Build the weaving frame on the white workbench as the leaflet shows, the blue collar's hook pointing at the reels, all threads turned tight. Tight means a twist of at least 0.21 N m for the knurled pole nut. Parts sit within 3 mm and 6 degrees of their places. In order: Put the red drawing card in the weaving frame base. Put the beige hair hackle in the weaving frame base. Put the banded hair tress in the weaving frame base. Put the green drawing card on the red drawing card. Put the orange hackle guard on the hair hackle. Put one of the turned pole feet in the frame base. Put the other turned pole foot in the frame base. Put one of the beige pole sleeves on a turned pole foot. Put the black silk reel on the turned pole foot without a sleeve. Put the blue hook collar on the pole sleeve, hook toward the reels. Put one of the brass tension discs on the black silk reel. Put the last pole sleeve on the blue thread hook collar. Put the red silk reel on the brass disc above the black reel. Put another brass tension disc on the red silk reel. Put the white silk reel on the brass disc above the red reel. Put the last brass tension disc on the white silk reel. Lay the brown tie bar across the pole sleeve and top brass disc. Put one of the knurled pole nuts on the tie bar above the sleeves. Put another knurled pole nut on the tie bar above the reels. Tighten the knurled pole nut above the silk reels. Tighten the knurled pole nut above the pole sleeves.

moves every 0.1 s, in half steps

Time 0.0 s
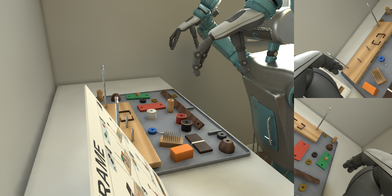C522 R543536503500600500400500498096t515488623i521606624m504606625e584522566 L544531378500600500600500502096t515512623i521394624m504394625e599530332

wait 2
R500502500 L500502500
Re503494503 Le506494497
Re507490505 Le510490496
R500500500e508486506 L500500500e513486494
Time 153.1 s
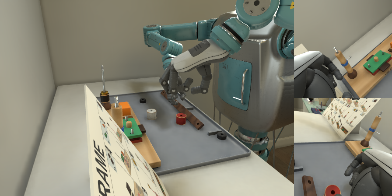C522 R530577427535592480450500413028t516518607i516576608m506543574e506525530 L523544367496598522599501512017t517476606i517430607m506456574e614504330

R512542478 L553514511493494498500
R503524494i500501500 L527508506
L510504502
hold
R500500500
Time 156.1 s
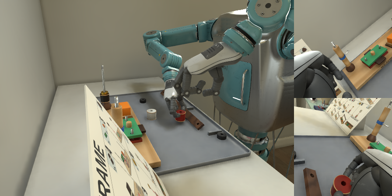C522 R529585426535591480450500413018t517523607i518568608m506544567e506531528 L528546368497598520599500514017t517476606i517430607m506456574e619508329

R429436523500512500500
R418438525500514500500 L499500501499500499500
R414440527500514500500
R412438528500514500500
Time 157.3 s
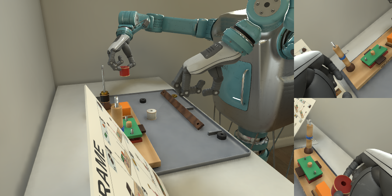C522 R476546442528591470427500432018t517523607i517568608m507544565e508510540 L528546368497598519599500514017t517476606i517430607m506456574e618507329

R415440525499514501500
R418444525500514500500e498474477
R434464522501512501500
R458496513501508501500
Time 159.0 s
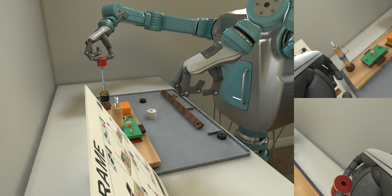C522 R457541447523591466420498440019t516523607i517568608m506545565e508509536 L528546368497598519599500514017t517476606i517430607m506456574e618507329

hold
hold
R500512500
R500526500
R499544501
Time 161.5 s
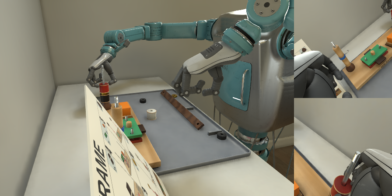C522 R457566447523591466420498441026t516518607i517575608m506544568e507521538 L528546368497598519599500514017t517476606i517430607m506456574e618507329

hold
R499490501m500500504
R496474504
R491462517501494501500
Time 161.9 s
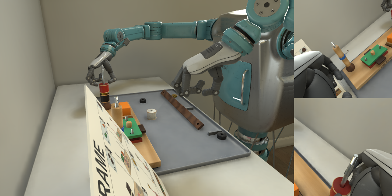C522 R457563448523591466420498441026t516519607i516575608m506543574e507520538 L528546368497598519599500514017t517476606i517430607m506456574e618507329

R482464537501482501500
R490478555500470500500
R512502564499464499500
R536520564500462500500
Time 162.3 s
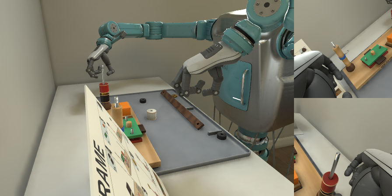C522 R456559458528591471432498427026t516519607i516575608m506543574e508521541 L528546368497598519599500514017t517476606i517430607m506456574e618507329

R551528562500462500500e517516546
R558530558501462499500
R562530551501462499500
R566528546501462499500
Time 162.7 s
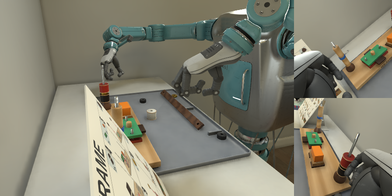C522 R468565470535592480454498411026t516519607i516575608m506543574e512525551 L528546368497598519599500514017t517476606i517430607m506456574e618507329

R572526541501462499500
R577524535501462499500
R581522530501462499500
R582522526501462499500e518502529
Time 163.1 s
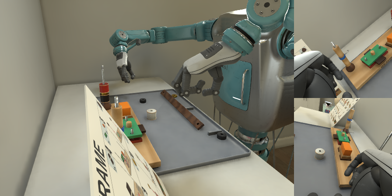C522 R482570477539592490476499403026t516519607i516575608m506543574e516528558 L528546368497598519599500514017t517476606i517430607m506456574e618507329

R585522526501462499500
R585522526499462499500
R585522526499462499500
R585522523501464499500
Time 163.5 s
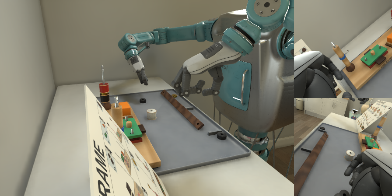C522 R501575484540592501506499400026t516519607i516575608m506543574e520529564 L528546368497598519599500514017t517476606i517430607m506456574e618507329

R585522523501464499500
R587522524501462499500
R587522524501462499500e512502513
R584522524501462499500
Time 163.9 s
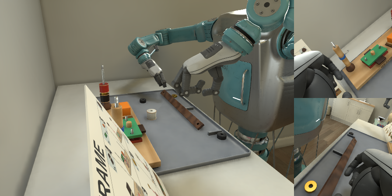C522 R519579490538592513532500405026t516519607i516575608m506543574e524531567 L528546368497598519599500514017t517476606i517430607m506456574e618507329

R580522523500464500500
R563526519500472500500
R538530512500484500500
R517526504
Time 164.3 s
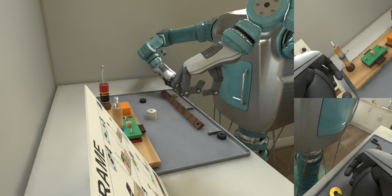C522 R532585494534592520550500414026t516519607i516575608m506543574e525533569 L528546368497598519599500514017t517476606i517430607m506456574e618507329

R506516500
hold
hold
hold
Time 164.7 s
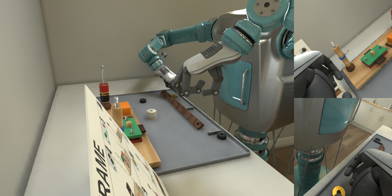C522 R533587494534592520551500414026t516519607i516575608m506543574e526533569 L528546368497598519599500514017t517476606i517430607m506456574e618507329

R500518500i500499499
R499536501t500503499i500496498m500500499
R499546501t500502500i500497500m500500501
R497540500500498500500i500499500m499500500
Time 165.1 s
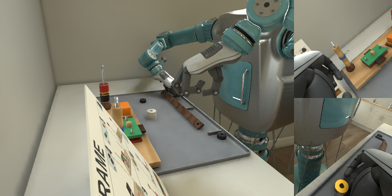C522 R532594494535591520551500414023t516520606i517573607m506543574e526536568 L528546368497598519599500514017t517476606i517430607m506456574e618507329

R500524500t500504499i500497499m500500498
R500508500500500500500t500499500i500499500m500501500
Rt499501500i500497500m500500499
Rt500505499i501495499m500500497
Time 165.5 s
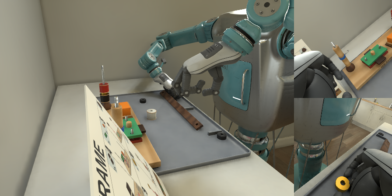C522 R532595494535591521551500414022t517521606i517570607m506544573e525537568 L528546368497598519599500514017t517476606i517430607m506456574e618507329

Ri501495499
Rt499504500i500498500m500500497
Rt499499502i499505502m500500504
R501500499m500500504
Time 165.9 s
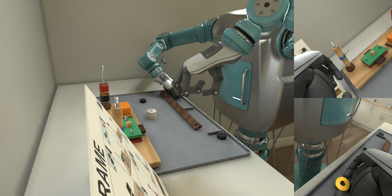C522 R532595494535591521551500414018t517523605i517569607m506543572e525537568 L528546368497598519599500514017t517476606i517430607m506456574e618507329

Rt499497502i499506501
Rt498498502i499505501
R500500500t498498501
hold
hold
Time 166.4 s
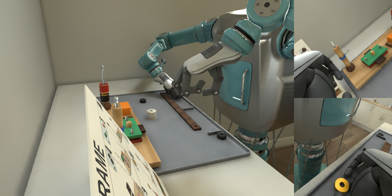C522 R532595494535591521551500414022t517522607i516574608m506544574e525537567 L528546368497598519599500514017t517476606i517430607m506456574e618507329

hold
Ri500500501
Rt499500500
Rt500504500i500495500
Ri501495500
Rt501504500i501495500
Ri501495500
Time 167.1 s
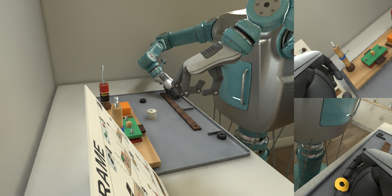C522 R532595494535591521551500414017t517524607i517569608m506544574e525537567 L528546368497598519599500514017t517476606i517430607m506456574e618507329

Ri500495500
Rt500502500i500495500
Rt500503500i500495500
Rt499500499i500499499
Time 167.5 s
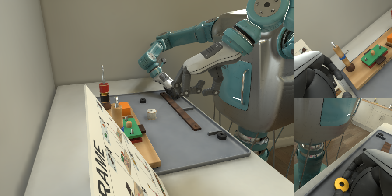C522 R532595494535591521551500414014t517525607i517564608m506544574e525537567 L528546368497598519599500514017t517476606i517430607m506456574e618507329

Rt500502499i501497498m500500499
Rt500503498i501496497m500500497
R500486500t500502499i500498499
R499468499t500501500m500500497
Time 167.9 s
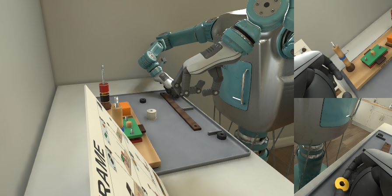C522 R532593494535591521551500414013t518526606i518565608m506544571e525537568 L528546368497598519599500514017t517476606i517430607m506456574e618507329

R485444492500506500500m500500497
R466426483500514500500m500500497
R445424472500524500500i501497499
R428432462500532500500
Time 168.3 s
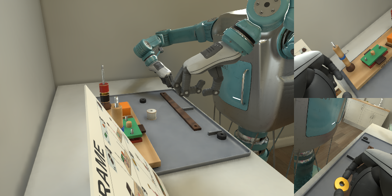C522 R524579489537592516540500408013t518526607i518565608m506544568e524532567 L528546368497598519599500514017t517476606i517430607m506456574e618507329

R420438456500536500500t500502499
R417438456500536500500i500496499m500500499e475476472
R417438456500536500500m500501498e473472470
R417438456500536500500t499500499i500497499m500500499e473474467
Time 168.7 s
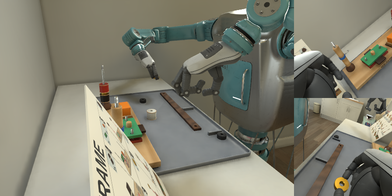C522 R507566480540591507515500401013t518527607i517565608m506544567e519528561 L528546368497598519599500514017t517476606i517430607m506456574e618507329

R419440455500536500500t500501499e474476465
R417440456499536501500e475474463
R417442456499536501500e475476458
R417444453500536500500t500502499i501496498e477472456
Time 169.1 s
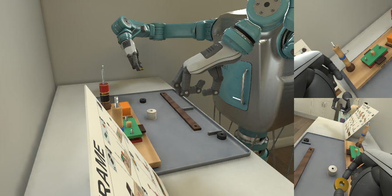C522 R490554470541591496490500401013t518527606i517565608m506544567e513523553 L528546368497598519599500514017t517476606i517430607m506456574e618507329

R418448450501536501500i501495498m500500499
R415454447500536503500t500503499m500501498
R414456446499536501500i501494498
R414460443499536501500m500501498
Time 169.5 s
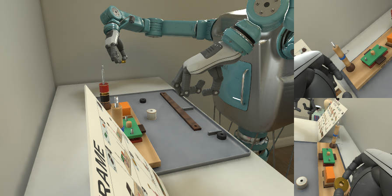C522 R472544459539591486465500406013t518527607i518565608m506545565e508517542 L528546368497598519599500514017t517476606i517430607m506456574e618507329

R417468443501536501500t499503498m500500498
R421476445501534501500m500500498e490470426
R441496459500526503500e493482447
R467518476500514503500
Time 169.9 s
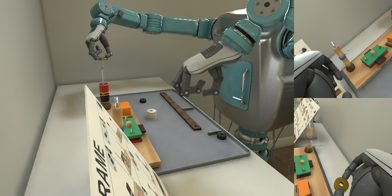C522 R459540448534591478446500416013t518527607i518565609m506545563e506512527 L528546368497598519599500514017t517476606i517430607m506456574e618507329

R485526492i501495497
Rt499501499i500496498
Rt499500499i500497498m500500502
Rm500499503
